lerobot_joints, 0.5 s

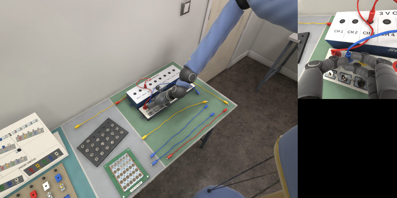R joints 69 73 -120 116 -4 -50 -138, 639 -505 51, 61 -16 -77, -49 -85 -21, 0, tips 0 -10 159, 15 17 163, -15 -1 157. Torso joints 896. Base. Camera 494 119 921, 15 -60 -79, -98 -20 -4
{"j1.pos": 68.6, "j2.pos": 72.9, "j3.pos": -119.8, "j4.pos": 115.7, "j5.pos": -4.0, "j6.pos": -49.8, "j7.pos": -138.3, "grip.pos": 0, "thumb_x.pos": 0.0, "thumb_y.pos": -10.2, "thumb_z.pos": 159.3, "index_x.pos": 15.2, "index_y.pos": 17.0, "index_z.pos": 163.1, "middle_x.pos": -15.2, "middle_y.pos": -0.6, "middle_z.pos": 156.7, "t1.pos": 896.1, "forward.pos": 0.0, "left.pos": 0.0, "turn_left.pos": 0.0}

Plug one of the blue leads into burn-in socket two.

{"j1.pos": 70.2, "j2.pos": 72.8, "j3.pos": -118.1, "j4.pos": 115.3, "j5.pos": -14.2, "j6.pos": -47.3, "j7.pos": -131.6, "grip.pos": 0, "thumb_x.pos": 0.0, "thumb_y.pos": 0.8, "thumb_z.pos": 152.3, "index_x.pos": 15.2, "index_y.pos": 2.5, "index_z.pos": 156.1, "middle_x.pos": -15.2, "middle_y.pos": -5.2, "middle_z.pos": 153.7, "t1.pos": 895.9, "forward.pos": 0.0, "left.pos": 0.0, "turn_left.pos": 0.0}
